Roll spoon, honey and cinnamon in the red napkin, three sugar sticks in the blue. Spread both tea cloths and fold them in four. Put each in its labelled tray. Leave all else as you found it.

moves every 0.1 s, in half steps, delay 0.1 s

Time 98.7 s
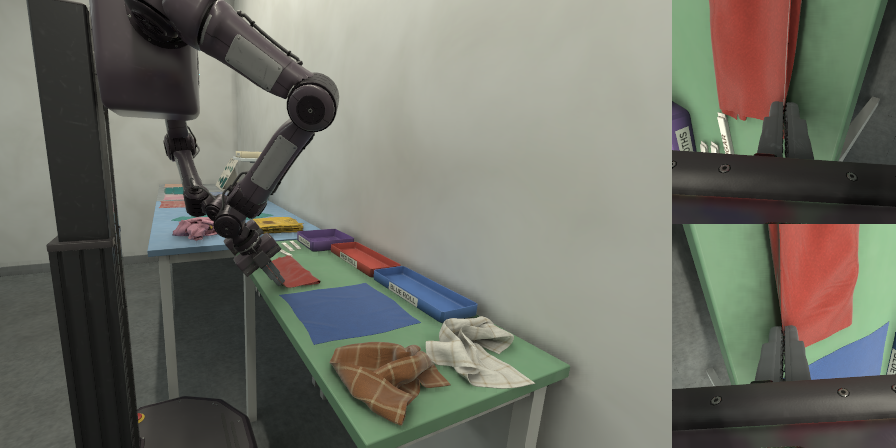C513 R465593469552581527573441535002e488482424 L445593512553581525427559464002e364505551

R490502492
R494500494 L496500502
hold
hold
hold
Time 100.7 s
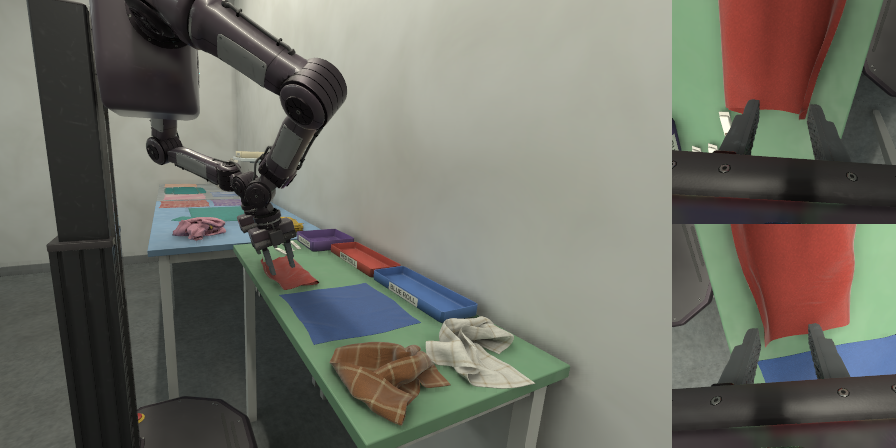C513 R469584470520598510588478543048e489481403 L449584514521597510413523457048e355510538

R538498518492500518504 L530500520492500518504
R538500518492500516500 L534500520492500516500
R538502518492500516504 L536500520492500516504
R538502518492500516500 L536500520492500516500
R538502518494500514500e504490536 L534500518494500516500
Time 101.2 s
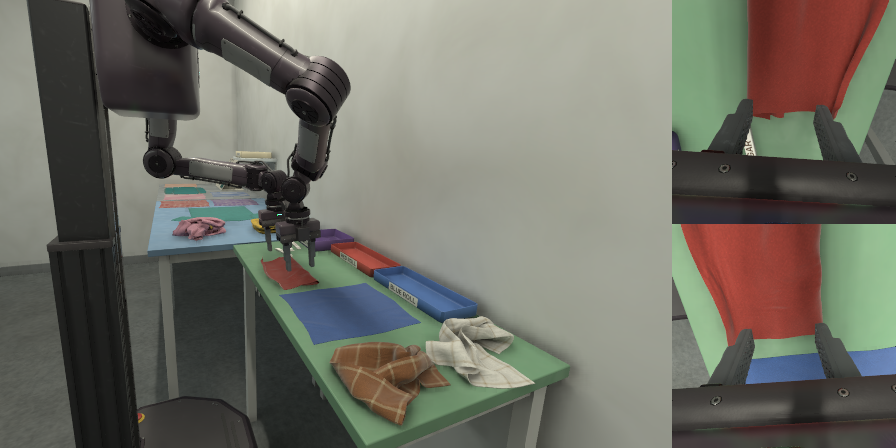C513 R480584475504600502590496544056e491479409 L458584520504600502410504456056e369518516

R522500512496500508500 L522500510
L506498502500500502500
hold
L496498498
hold
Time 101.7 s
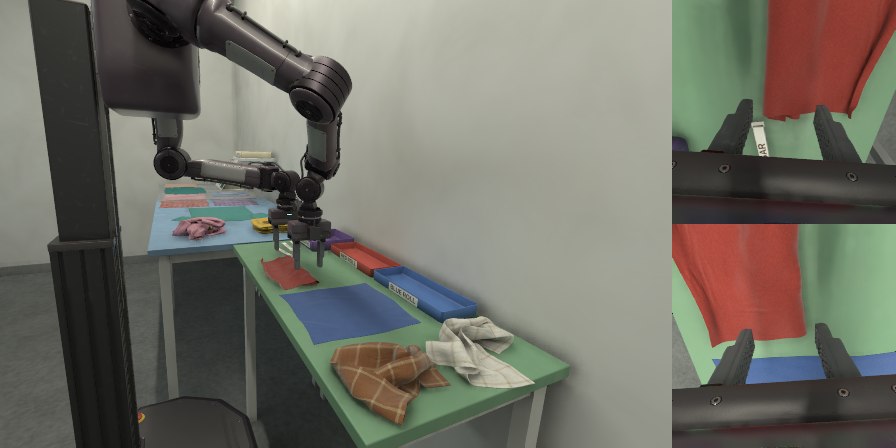C513 R483584477500600500590500544056e491478412 L461584521500600500410500456056e374518515

hold
L502500502
R500500500
hold
hold
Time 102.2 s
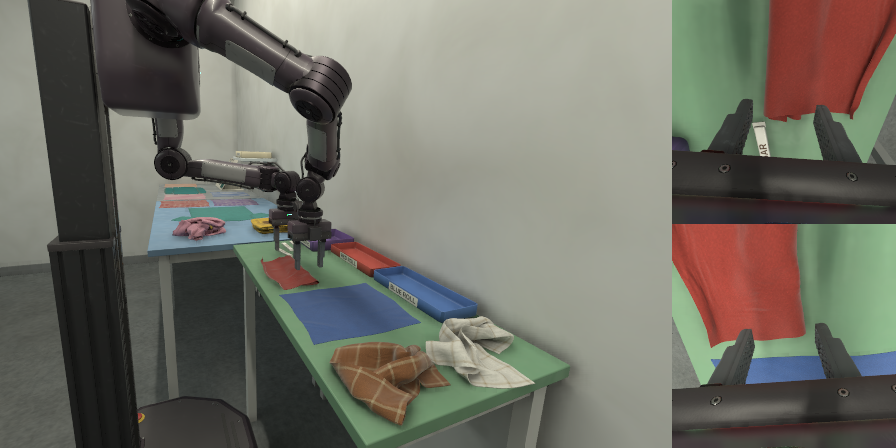C513 R484584477500600500590500544056e491478413 L461584521500600500410500456056e375518515

R496512502 L500512498
R496526506 L502526498500500500497
R496528506 L502528498
R496524504 L500524498
R496520500 L498520498
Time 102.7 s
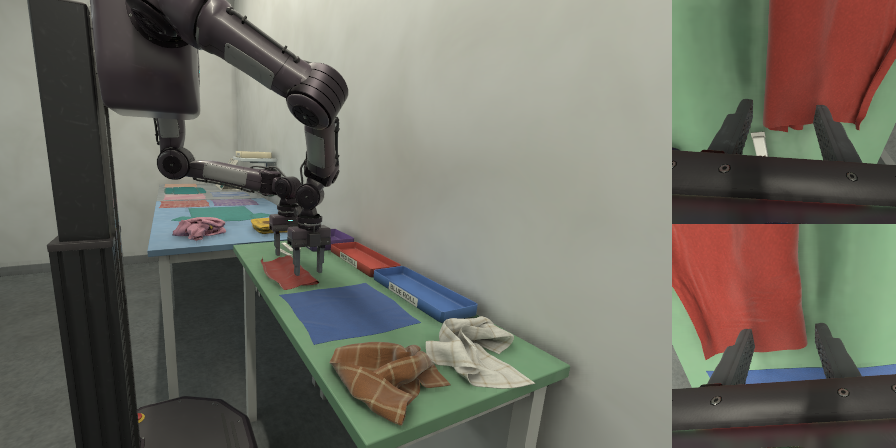C513 R483590478500600500590500544056e489481415 L462590521500600500410500456053e376517518

R498516498 L498518498
R498516498 L498516500
R498514500 L498514500
R498512500 L498512500
R498508500 L498508500
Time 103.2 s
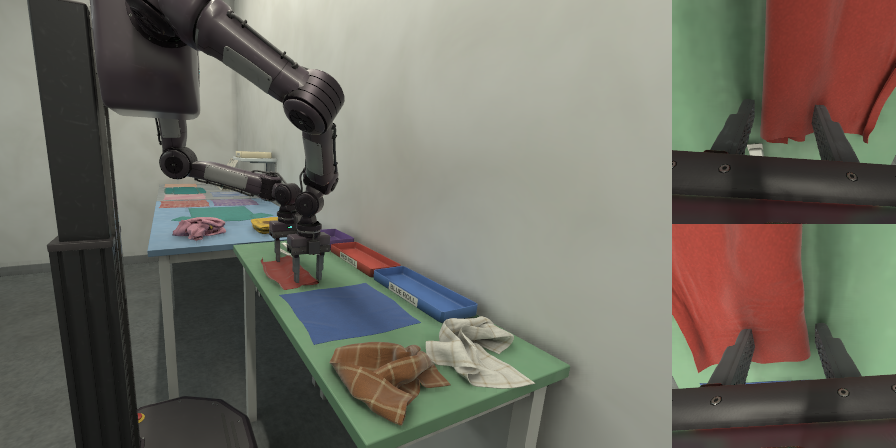C513 R483595478500600500590500544056e488483416 L462595521500600500410500456053e377517520

L498504498
R500500498 L498500498
hold
hold
hold
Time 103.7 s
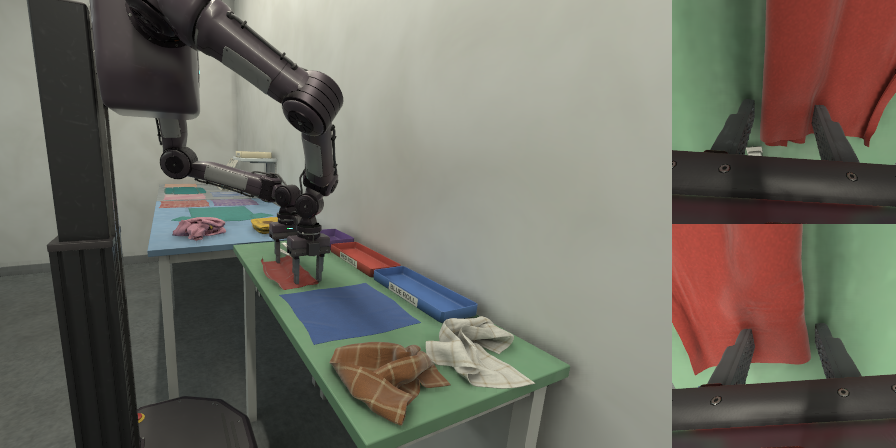C513 R483595478500600500590500544056e488483417 L462595521500600500410500456053e377517521

hold
hold
hold
R498500498500500500493 L498500498500500500494
R496500498500500500486 L498500498500500500488
L496500498
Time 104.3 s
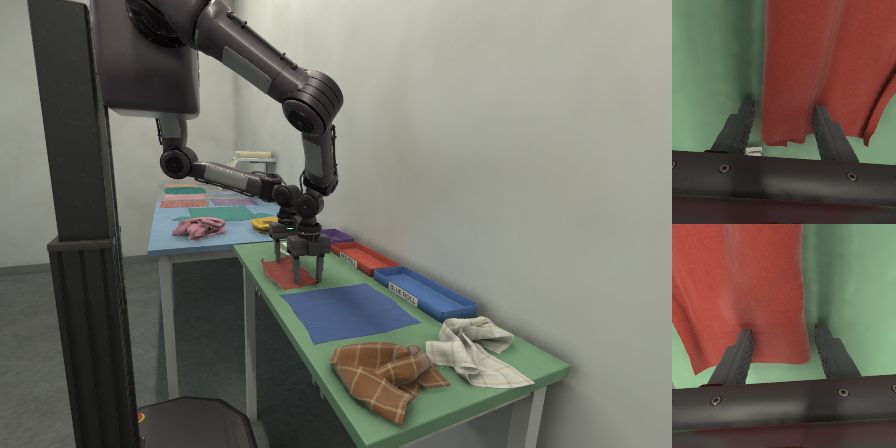C513 R483595478499600500590501544056e488483417 L462595521500600500410500456053e377517520

R496500498500500500480 L496500498500500498484
R498500498
R498500498500500498493 L496500500500500500493
R496500498
R496500498502500500493 L496500498500500500493
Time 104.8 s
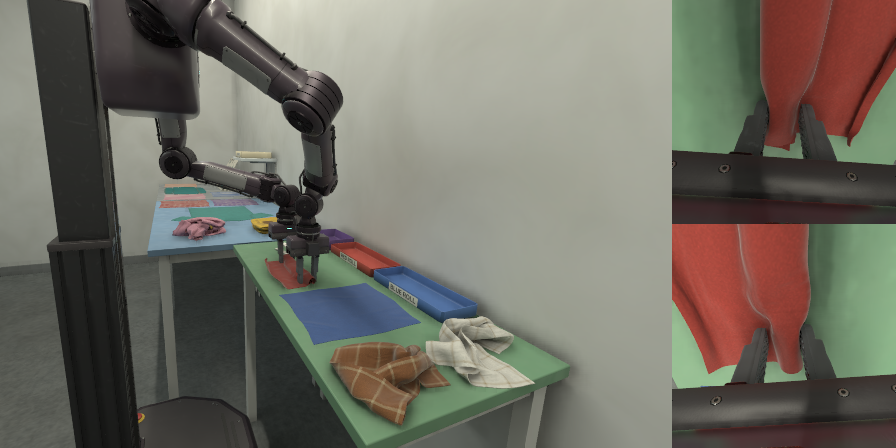C513 R482595478500600500590500544028e487483416 L461595521500600500410500456027e376517520

hold
R496500498500500500493 L496500498500500500494
hold
R496500498500500500494 L496500498500500498495
hold
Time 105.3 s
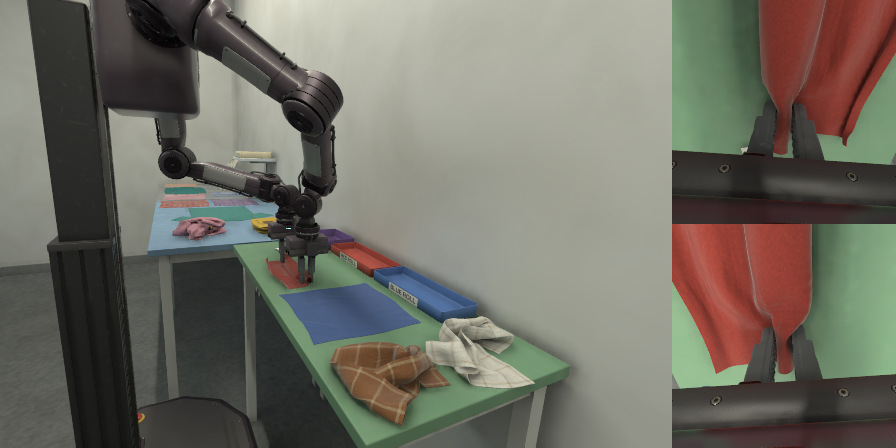C513 R482595477499600500590500544009e488483416 L461595520500600500410500456009e375517520

R496502496500500500495 L496500500
hold
R496502496 L496500500
hold
hold
hold
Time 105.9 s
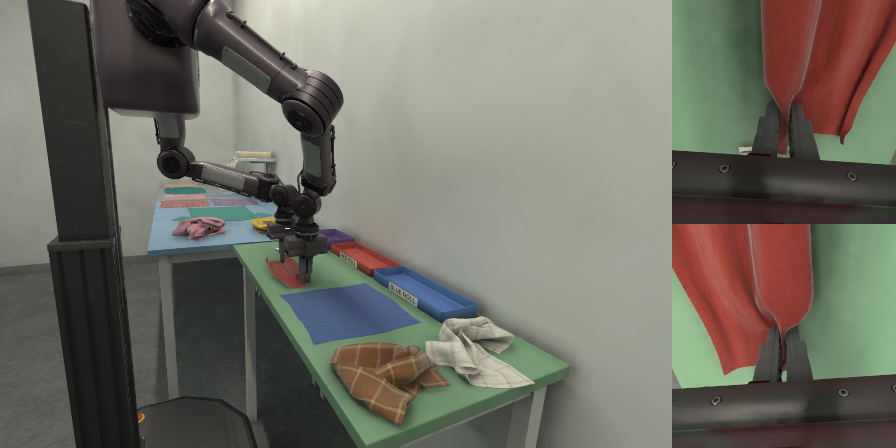C513 R481595477499600500590500544004e488483415 L460595520500600500410500456009e375517520

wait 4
R498494496 L498494500
R498488496 L498486500
R502484498 L500482502
R502482500 L502482502
R502482500 L502482502
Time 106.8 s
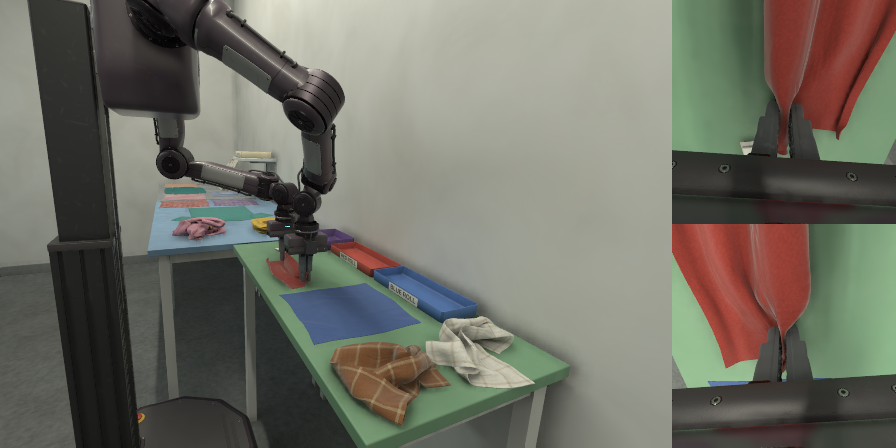C513 R481593477499600500590501544004e488482414 L460593521500600500410500456009e374517519

R504482502500500498500 L502482502
R506482504500500496500 L504482504502500498500
R508482504502500496500 L506482506502500496500
R512482506502500494500 L510482510502500496500
R514480510502500494500 L514482510504500494500
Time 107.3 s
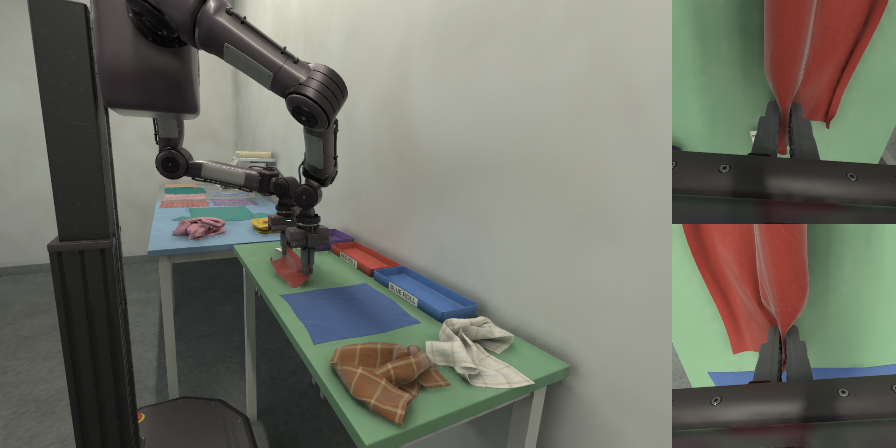C513 R483588478502600501590498544004e490480413 L462588522502600501410502456009e374517518

R516480512504500494500 L518482512504500494500
R518484512504500494500 L518482512502500496500
R510490506 L510488508
L502496502500500498500
hold
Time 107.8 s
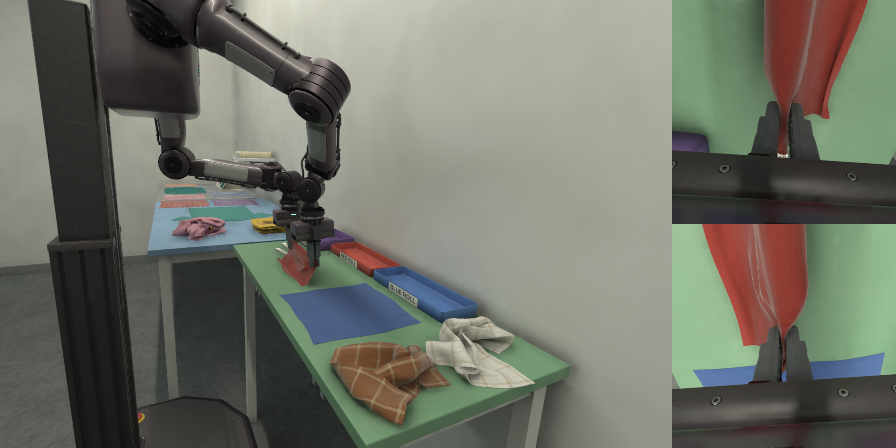C513 R487584481506600503590493544004e491479413 L466584525506600503410506456009e376517519

L498498500
hold
hold
L498498500
L496498498
L496498498
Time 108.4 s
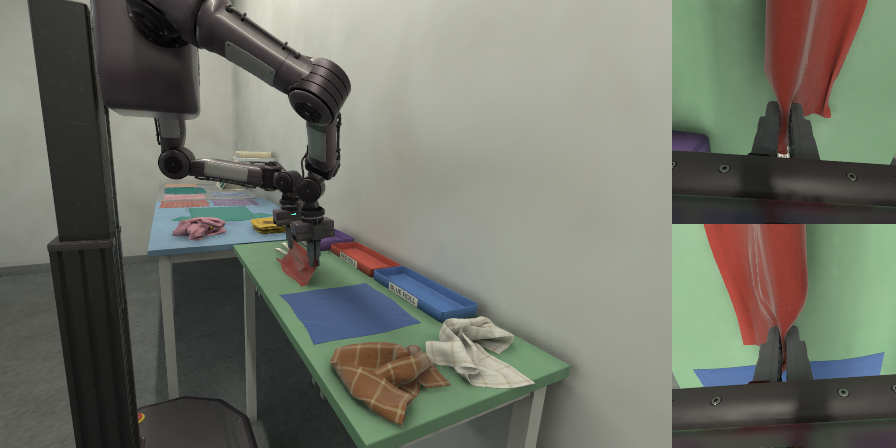C513 R487584481506600503590493544004e491479413 L466584525506600503410507456009e375517519

hold
hold
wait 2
R516482510502500496500e508486510 L516482510502500496500
R532466520502500492500 L532468522504500492500
R538462524502500492500 L538464526504500492500
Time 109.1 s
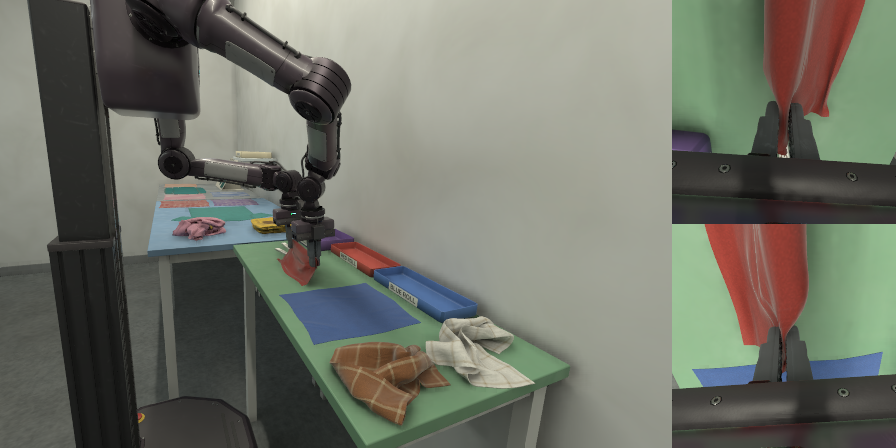C513 R490582482508600504589491544004e492476415 L468582526508600504410509456009e377517520

R540468524504500492500 L538468526504500492500
R540472522504500492500 L540470524504500492500
R540474522504500490500 L538476522506500492500
R542480520504500490500 L540480522506500492500
R542484520504500492500 L540482522504500492500
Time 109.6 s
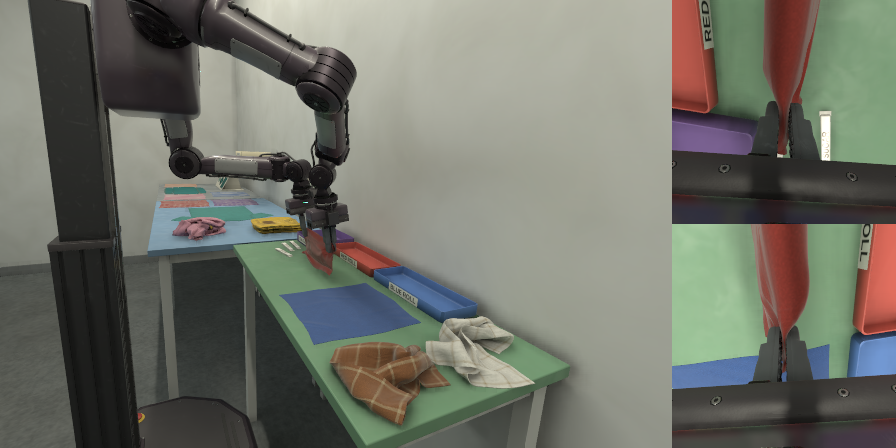C513 R501574489516598508588483543004e493472417 L480574533516598508411518457009e384516524

R542484520504500492500 L542484520504500492500
R542486518504500490500 L542486520504500490500
R542488518504500490500 L540488520504500490500
R540488520504500492500 L540488520504500492500
R542488520504500492500 L542488522504500492500
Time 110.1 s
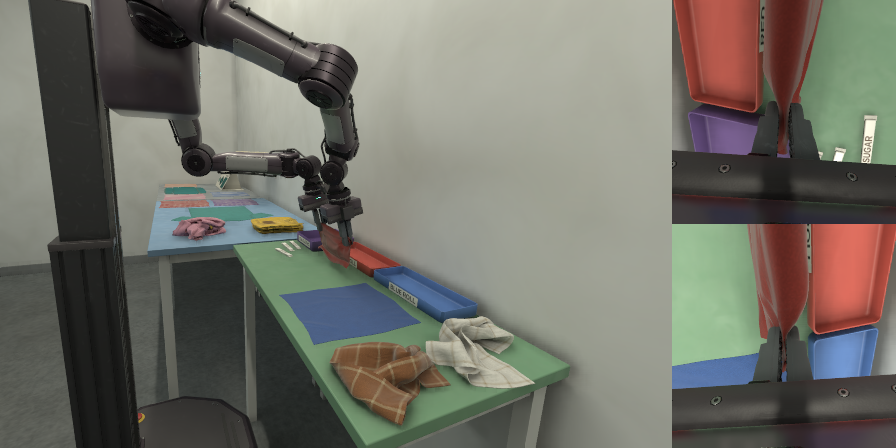C513 R513571495523597511587474543004e494471420 L492571539523597511413526458009e391514530

R544490520504500490500e500490520 L542490522504500492500
R544492522506500490500e500492522 L544492522504500492500
R544494520504500492500 L544494522504500490500
R546496520504500492500 L544498522504500490500
R546500522504500490500 L544500522504500492500
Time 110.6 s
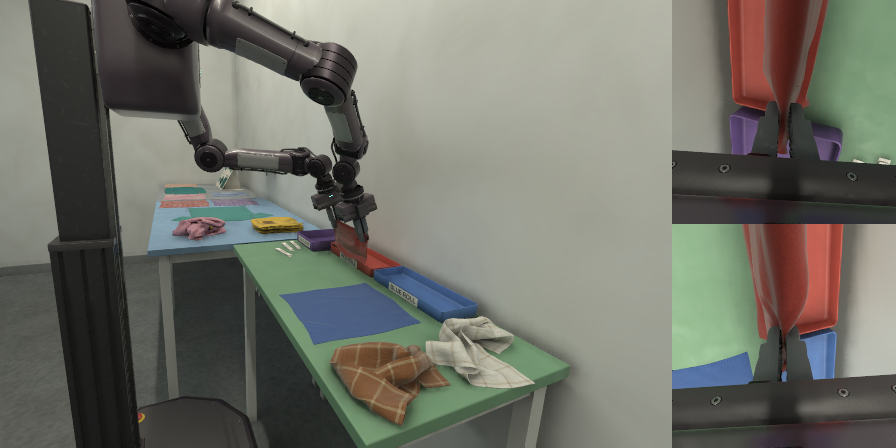C513 R526569501530594515584466542004e494469425 L505569545531594515416534459009e399510535

R548504522504500490500 L546502522504500492500
R548504522504500492500 L548504522504500490500
R548506522506500492500 L548506524504500490500
R546508520506500490500 L546508524504500492500
R526504512 L528504512504500496500
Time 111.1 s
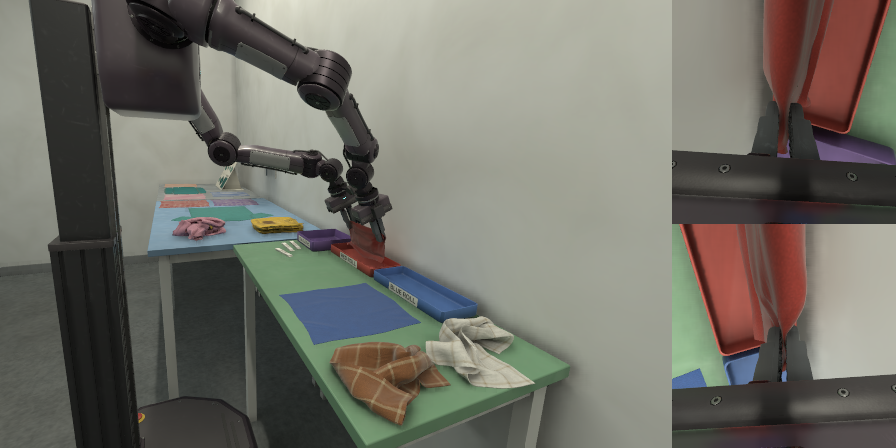C513 R540571508538591519581458540004e490471433 L518571552538591518419542460009e410504538

R506500502 L506498502
hold
hold
hold
hold
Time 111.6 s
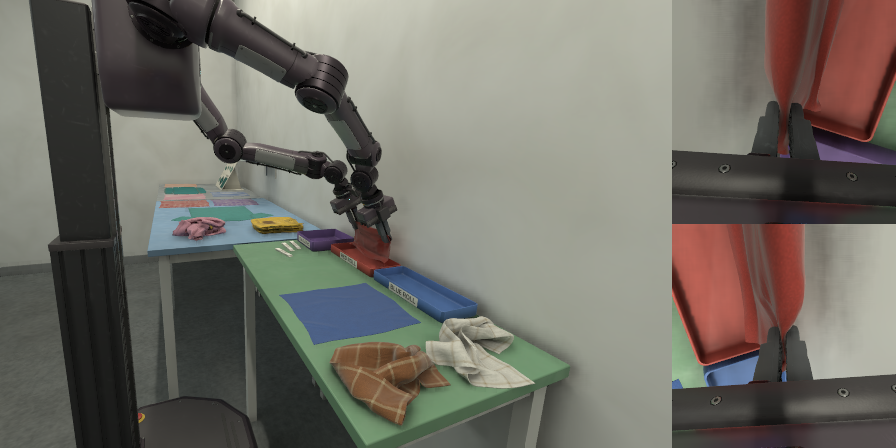C513 R542571509539590520581456540004e490472434 L521571553539590519419544461009e411503538

L498500498
hold
hold
hold
hold
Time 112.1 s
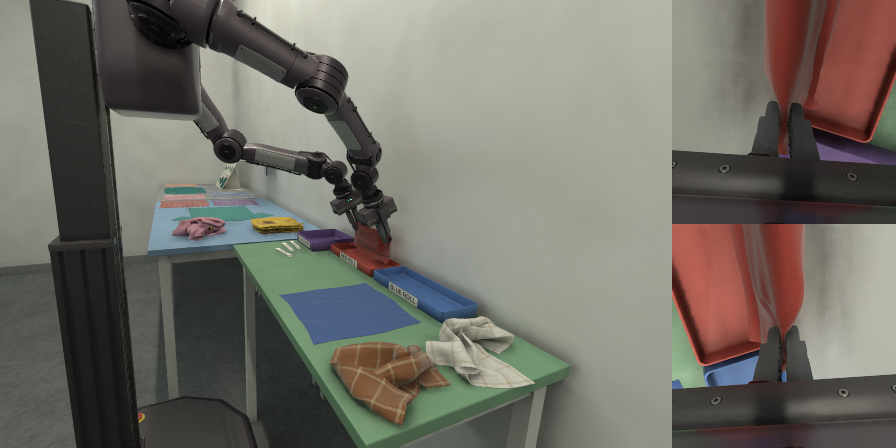C513 R542572509539590520581456540004e490472434 L521572553539590519419544461009e411503538

hold
hold
hold
hold
hold
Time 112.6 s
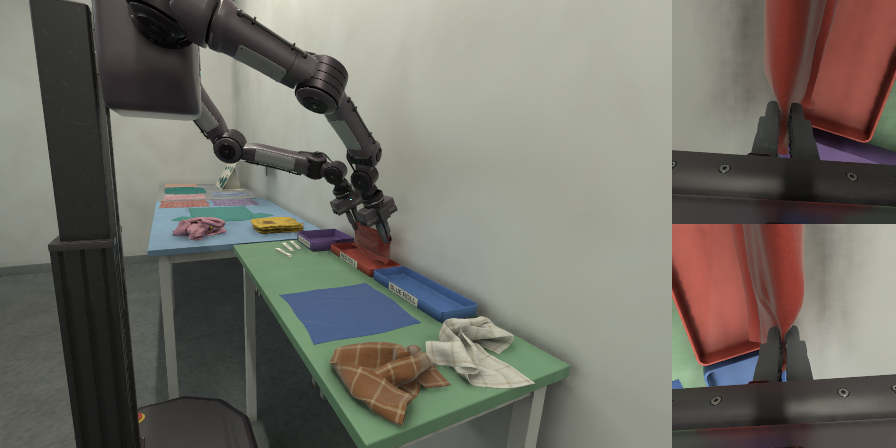C513 R542572509539590520581456540004e490472434 L521572553539590519419544461009e411503538

hold
hold
hold
hold
hold
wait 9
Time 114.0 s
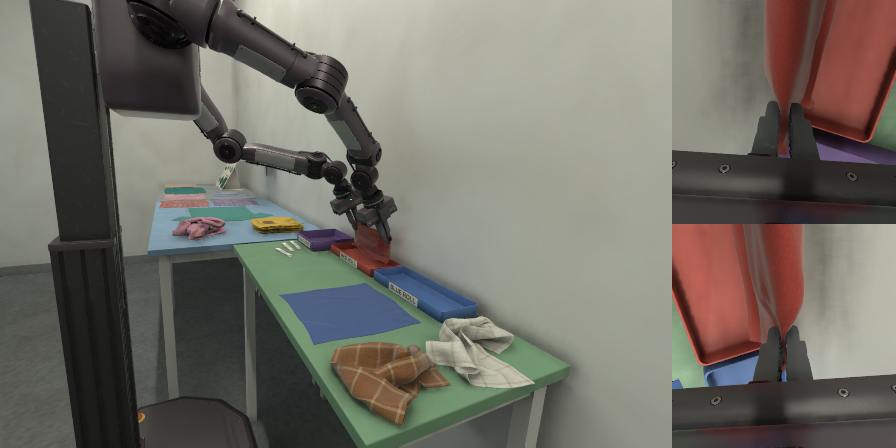C513 R542572509539590520581456540004e490472434 L521572553539590519419544461009e411503538

hold
hold
hold
hold
hold
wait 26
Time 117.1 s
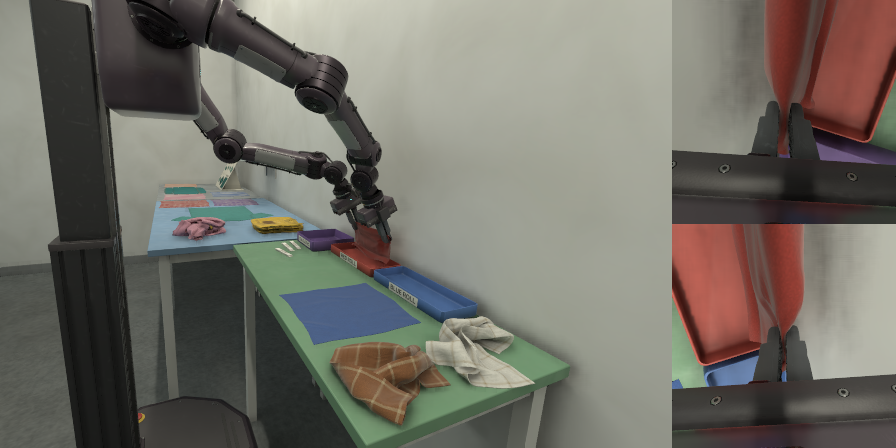C513 R542572509539590520581456540004e490472434 L521572553539590519419544461009e411503538

hold
hold
hold
hold
hold
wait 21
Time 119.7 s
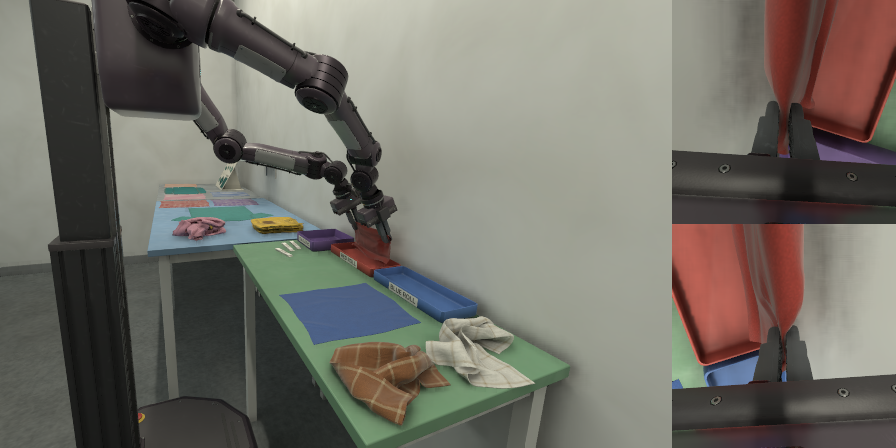C513 R542572509539590520581456540004e490472434 L521572553539590519419544461009e411503538

hold
hold
hold
hold
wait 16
R498508498 L498508498
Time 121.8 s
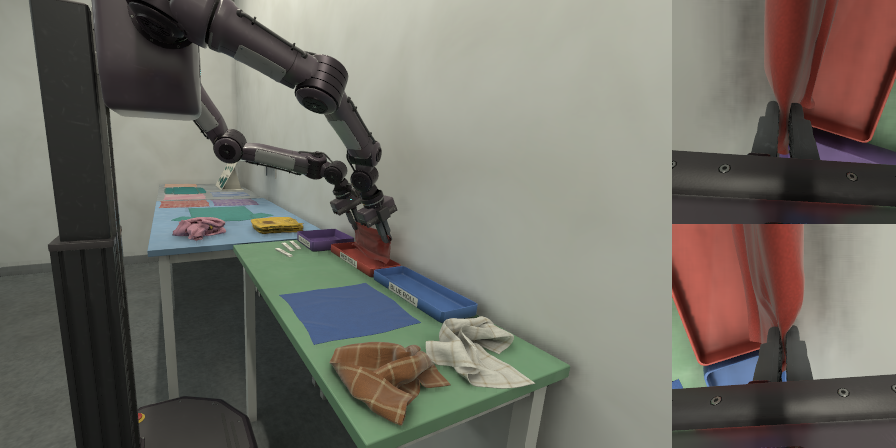C513 R542572509539590520581456540004e490472434 L521572553539590519419544461009e411503538

R498520498 L498520498
R496524498 L498522500
R498520498 L496520500
R498516498 L496516498
R496514498 L496514498
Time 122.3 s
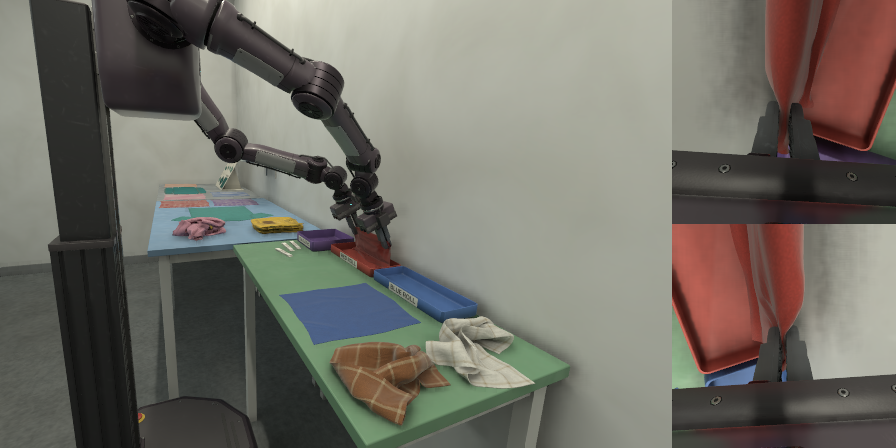C513 R542577509539590520581456540004e487475437 L521577553539590519419543461009e412503537

R494512494 L496512498
R492510492498500502500 L492510496498500502500
R488508492 L486508492
R482506492498500502500 L484508492
R480506490 L482508492500500502500
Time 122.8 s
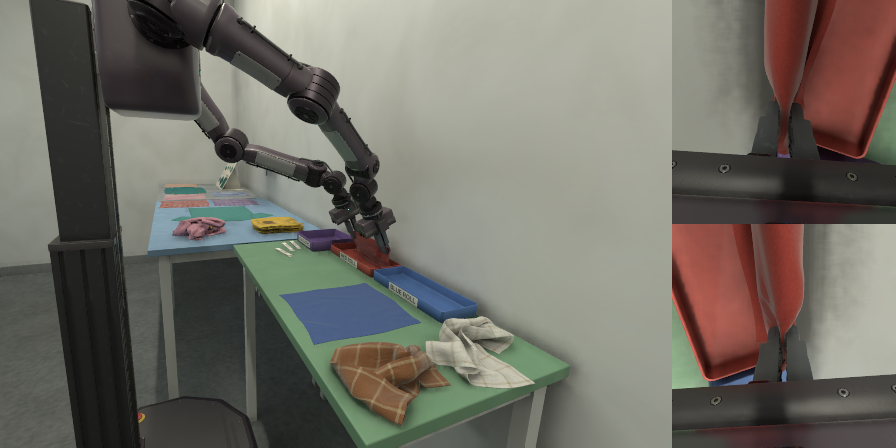C513 R540581508538591519581458540004e486477437 L519581552538591518419542460009e411503537

R480506490500500504500 L480506492498500504500
R482508488498500506500 L480508490498500504500
R482508488498500506500 L482508490498500506500
R480508490498500504500 L480508492498500506500
R480508490498500504500 L480508492498500506500
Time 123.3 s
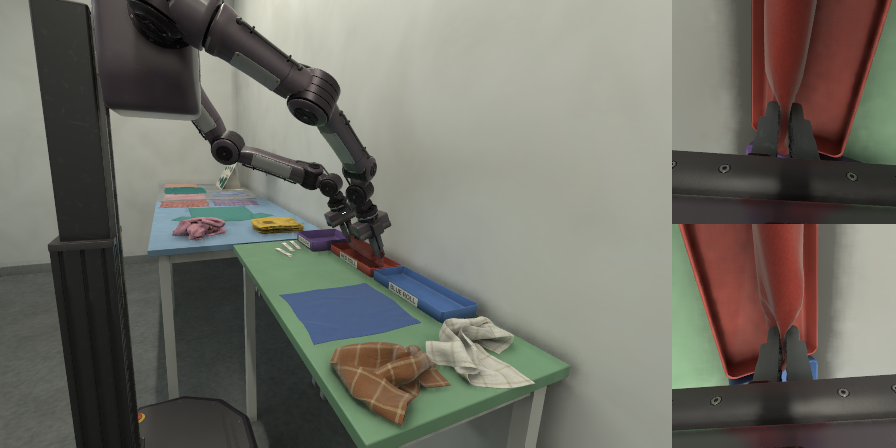C513 R536584506534592517583462541004e486478435 L515584550534592517417538460009e409505536

R482508490496500506500 L480510492498498506500
R484508490 L484508492496498504500
R484506492498500504500 L484506492496500504500
R486506492498500504500 L486504492498502504500
R488504492498500504500e494498514 L488504494500500504500
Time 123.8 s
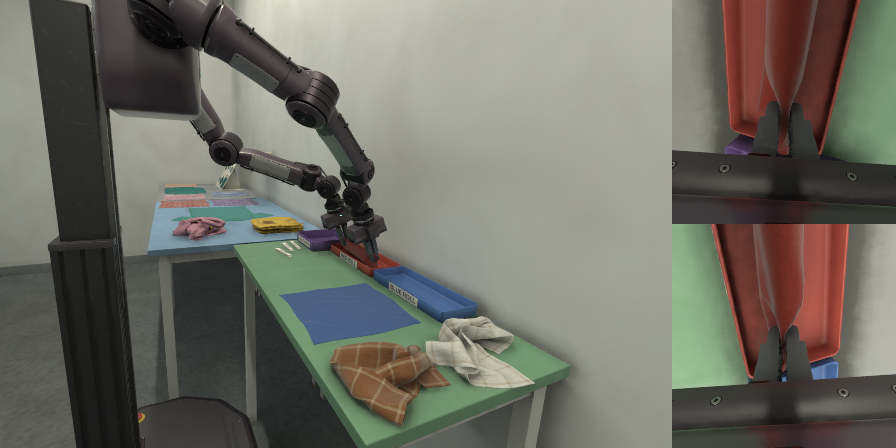C513 R532586504530594515585467542004e485479436 L510587548530594514415533458009e408506535

R488504492498500504500 L488506494498500504500
R490502494498500504500 L490506494498500504500
R492506494498500504500 L492506496498500504500
R496506496 L494506498498500504500
R496506498498500502500 L498506498
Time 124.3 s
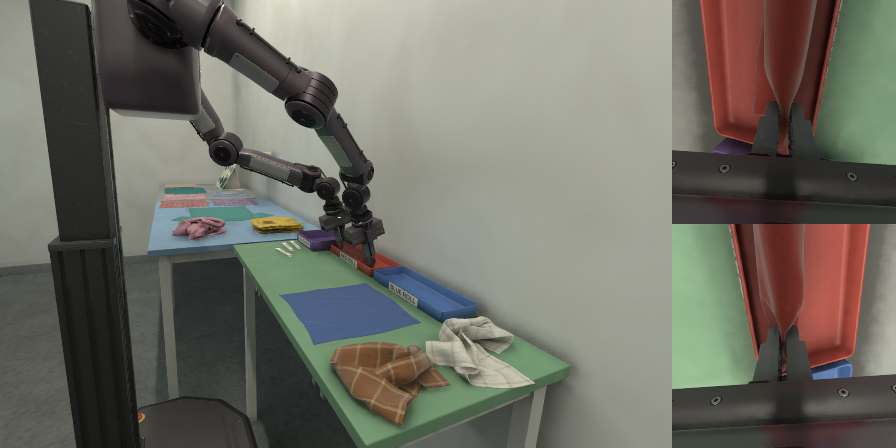C513 R530589503526596513586471542004e484479438 L508589547526596512414529458009e409505534

R498506498 L500506500500500502500
R498508498500500504500 L500506502500500502500
R500508498500500504500 L500508500498500502500
R502508500 L502508500498500502500
R500504498498500500500 L500504500500500502500
